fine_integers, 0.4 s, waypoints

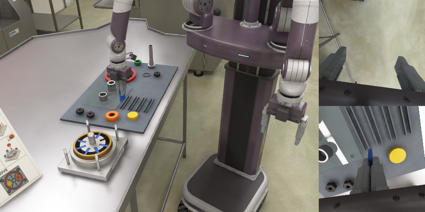R 382 -365 915, 0 0 -100, -16 99 0, 7. L 377 311 993, 0 0 -100, 0 100 0, 94. Base. Camera 1199 487 1630, -65 -51 -56, -60 80 -3
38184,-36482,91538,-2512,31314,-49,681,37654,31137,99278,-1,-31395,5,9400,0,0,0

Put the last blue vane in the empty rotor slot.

43390,-31484,97281,4561,31038,26,0,37676,31142,99272,-3,-31394,15,9400,-10,-4,-1
